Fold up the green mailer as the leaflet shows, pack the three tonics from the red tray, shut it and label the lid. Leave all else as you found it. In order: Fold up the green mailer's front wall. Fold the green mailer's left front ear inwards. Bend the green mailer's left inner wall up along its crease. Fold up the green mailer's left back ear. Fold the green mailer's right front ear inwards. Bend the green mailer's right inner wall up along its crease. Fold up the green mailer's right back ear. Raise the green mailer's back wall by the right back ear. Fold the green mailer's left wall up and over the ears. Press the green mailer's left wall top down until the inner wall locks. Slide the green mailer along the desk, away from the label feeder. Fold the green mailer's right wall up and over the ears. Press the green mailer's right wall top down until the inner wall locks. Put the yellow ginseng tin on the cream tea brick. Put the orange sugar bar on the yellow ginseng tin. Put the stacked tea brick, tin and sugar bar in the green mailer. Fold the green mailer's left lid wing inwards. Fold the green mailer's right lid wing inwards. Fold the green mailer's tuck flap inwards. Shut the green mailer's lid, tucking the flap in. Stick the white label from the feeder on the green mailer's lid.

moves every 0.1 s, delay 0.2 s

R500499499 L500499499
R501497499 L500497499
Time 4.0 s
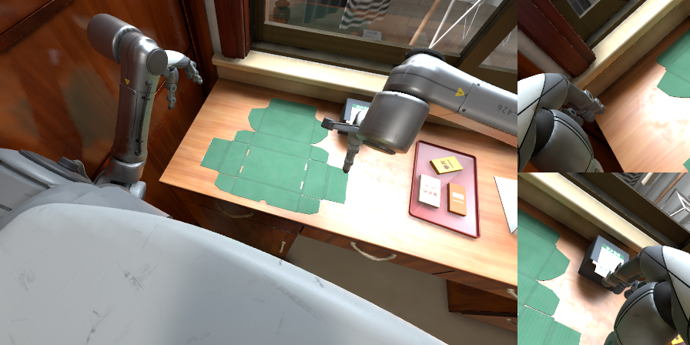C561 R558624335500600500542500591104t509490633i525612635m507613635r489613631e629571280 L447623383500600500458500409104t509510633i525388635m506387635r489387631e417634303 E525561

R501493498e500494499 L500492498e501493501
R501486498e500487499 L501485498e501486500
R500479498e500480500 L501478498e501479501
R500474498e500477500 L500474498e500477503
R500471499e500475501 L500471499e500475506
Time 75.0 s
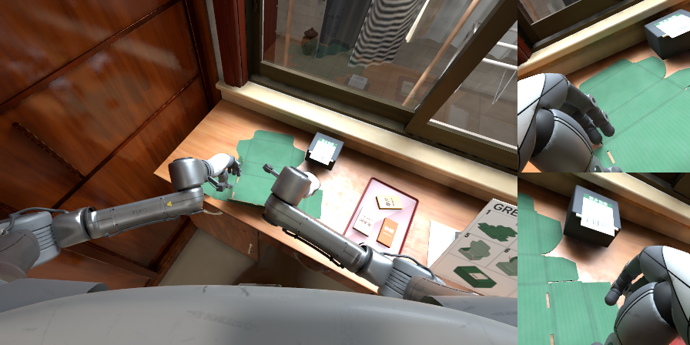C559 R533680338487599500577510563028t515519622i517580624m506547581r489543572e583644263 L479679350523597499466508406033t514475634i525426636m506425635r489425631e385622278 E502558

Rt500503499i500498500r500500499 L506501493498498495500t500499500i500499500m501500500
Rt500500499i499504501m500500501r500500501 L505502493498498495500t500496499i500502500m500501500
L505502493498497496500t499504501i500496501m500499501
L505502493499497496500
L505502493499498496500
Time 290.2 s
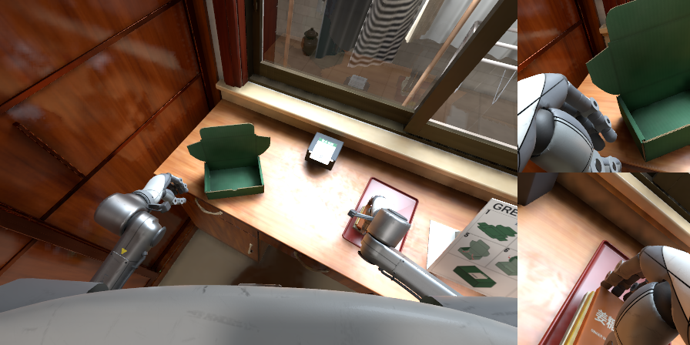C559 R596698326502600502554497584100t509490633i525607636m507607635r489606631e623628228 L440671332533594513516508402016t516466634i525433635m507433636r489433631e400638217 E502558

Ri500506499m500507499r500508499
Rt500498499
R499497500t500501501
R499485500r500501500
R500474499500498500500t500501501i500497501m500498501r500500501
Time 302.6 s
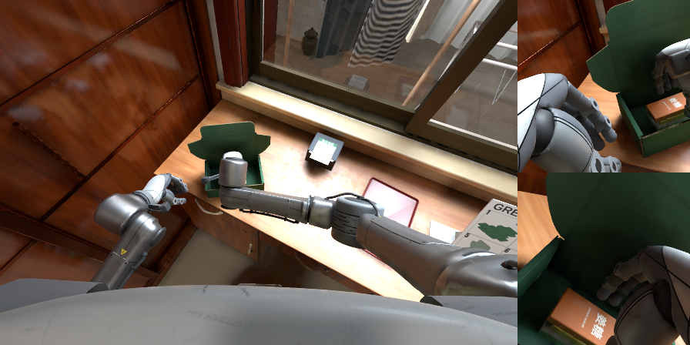C559 R475688363499600504487496599056t513516634i525586635m506590635r489587631e559631296 L440671331533594513516508402016t516466634i525433635m507433636r489433631e401638217 E502558

R501485491t501508500i500495500m501489500r500495500
R501497497t500502500i500495500m500495500r500496500
Rt500502500i500498500m500496500
Rt500504499i500495499r500495500
R513499496499501510500t500501500i500498500m500498500r500498500
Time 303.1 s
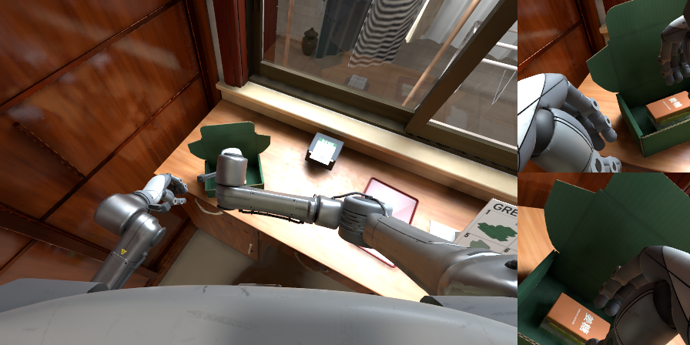C559 R476680359499600503487496599035t514525634i525575635m507577635r489576631e562631296 L440671331533594513516508402016t516466634i525433635m507433636r489433631e401638217 E502558

R529498492497501525500t500503500i500498500m500496500r500497500
R542498489497501534500t501511498i500494499m500496499
R545497488497501536500t500499500i501500500m500499500r500499500e569511454
R534504489498502531500t500499500i500500501m500499500e549508458
R518515492498501522500i500502501m500500501
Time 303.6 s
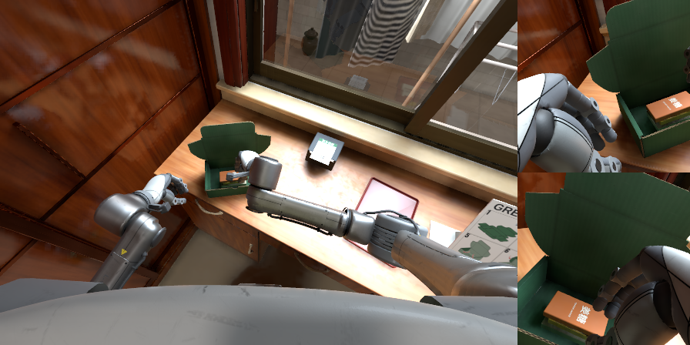C559 R489679355455589499490497599024t516532633i525571635m507572635r489573631e585636282 L440671331533594513516508402016t516466634i525433635m507433636r489433631e400638217 E502558

R501526494499501513500t500499501
R491532496
R486531496
R488526497i500499500m500499500r500499500
R493517497t501504500i500495500m500495500r500496500
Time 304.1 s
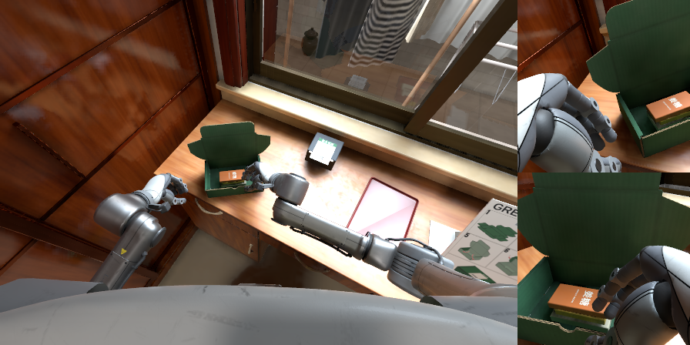C559 R488692352441581498492497600027t515529634i525572636m507572636r489573631e586641271 L440671331533594513516508402016t516466634i525433635m507433636r489433631e401638217 E502558

R498507498t501505500i500494500m500494500r500495500
Rt501505500i500494500m500494500r500495500
Rt501504500i500494500m500494500r500495500
Rt501504500i500494500m500494500r500495500
Rt501504500i500494500m500494500r500495500
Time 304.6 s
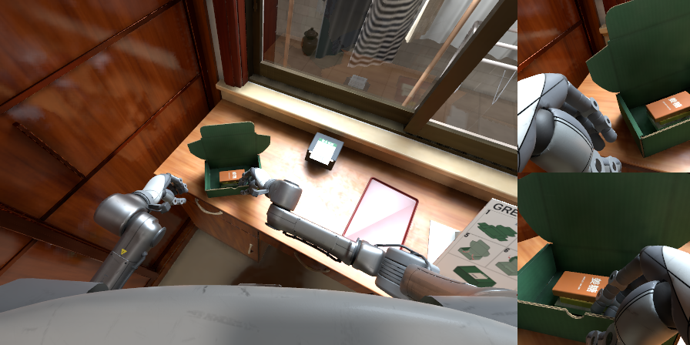C559 R486696352441581498492497600014t516534634i525564636m507565636r489567631e582643269 L440671331533594513516508402016t516466634i525433635m507433636r489433631e400638217 E502558

Rt501504500i500494499m500494499r500495500
Rt501504500i500494499m500494499r500495500
Rt501504500i500498499m500499499r500495500
Rt501504500r500495500
Rt501510497i499495498m500497499r500494500
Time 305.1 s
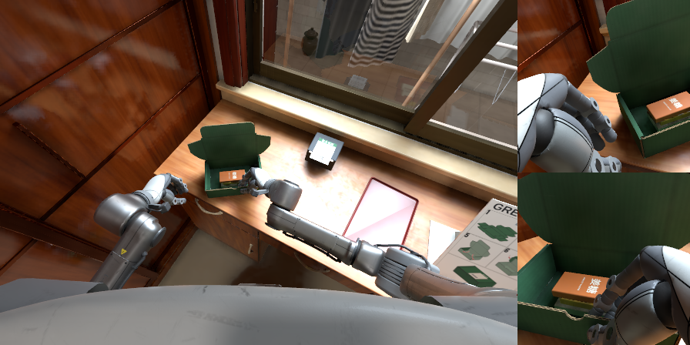C559 R486696352441581498492496600001t517540634i525557635m507557635r489559632e582643269 L440671331533594513516508402016t516466634i525433635m507433636r489433631e400638217 E502558

Rt503526488i497485494m499491496r500495498
Rt505540478i495477489m499487494r500492496
Rt506541475i495477488m499487493r500490496
Rt506541476i494477488r500492496
Rt505541476
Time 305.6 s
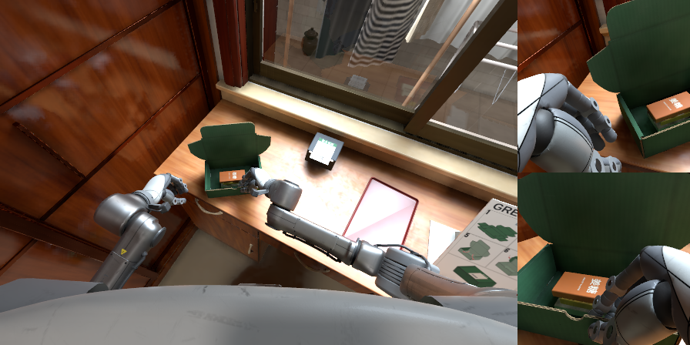C559 R486696352441581498492496600000t517543634i524555635m507556635r489556632e582643269 L440671331533594513516508402016t516466634i525433635m507433636r489433631e401638217 E502558

R501499500500500500500t505540476r500491496
Rt505540476r500492496
R501499499t505541476
Rt505540476
R503499499t505540476m497487493
R506498499500501500500t505540476
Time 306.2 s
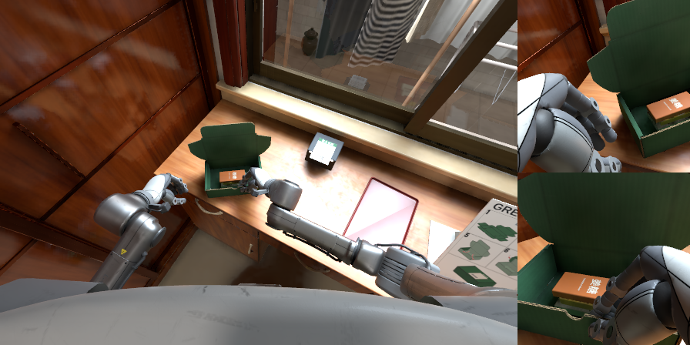C559 R486696352441581498492496600000t517543633i525555635m508556635r488556632e582643269 L440671331533594513516508402016t516466634i525433635m507433636r489433631e401638217 E502558

R510498499500502500500t505540476
R513498499500503500500t505541476m504488494r501494497
R515499499500503500500t505541476i495477487
R516499499500503500500t505541477
R516499500500503500500t504540477i495476487e510499497
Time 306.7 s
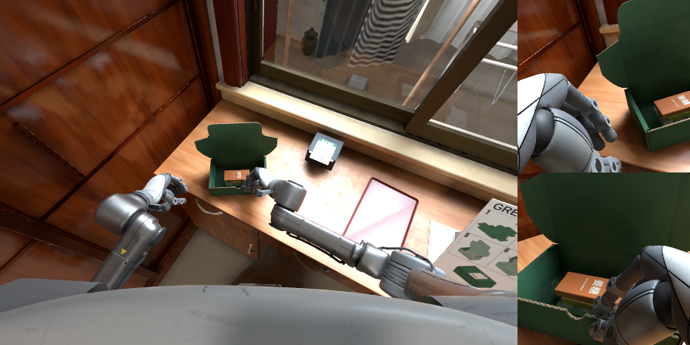C559 R491695352441581500495496600000t517543633i525555635m506555635r489555631e585643266 L440671331533594513516508402016t516466634i525433635m507433636r489433631e400638217 E502558

R516499500500503500500t504540477
R513499499500502500500t504541477
R511499499500502500500t504541477
R508501499t504540477
R505502499500501500500t504540477r500494497
